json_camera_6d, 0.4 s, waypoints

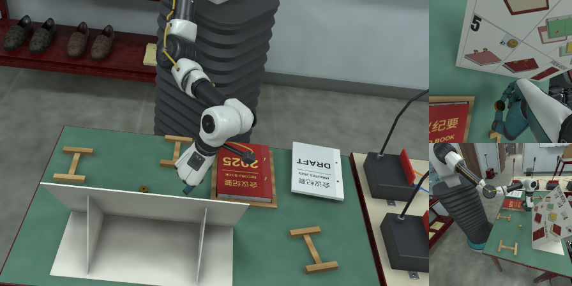R -45 94 1268, -3 27 96, -61 76 -24, 10, tips 17 29 106, 18 64 107, 6 45 64, -10 42 57, -22 41 52. Base. Camera 991, 11 -74 -66
{"arm": {"position": [-0.045, 0.094, 1.268], "rotation": [0.793, 0.592, -0.142, -0.609, 0.758, -0.235], "gripper": 0.010, "thumb": [0.017, 0.029, 0.106], "index": [0.018, 0.064, 0.107], "middle": [0.006, 0.045, 0.064], "ring": [-0.010, 0.042, 0.057], "little": [-0.022, 0.041, 0.052]}, "base": [0.000, 0.000, 0.000]}

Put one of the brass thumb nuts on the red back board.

{"arm": {"position": [-0.007, 0.072, 1.278], "rotation": [0.973, 0.193, 0.129, -0.174, 0.974, -0.144], "gripper": 0.007, "thumb": [0.017, 0.030, 0.105], "index": [0.019, 0.059, 0.105], "middle": [0.006, 0.045, 0.064], "ring": [-0.011, 0.042, 0.057], "little": [-0.021, 0.041, 0.053]}, "base": [0.000, 0.000, 0.000]}
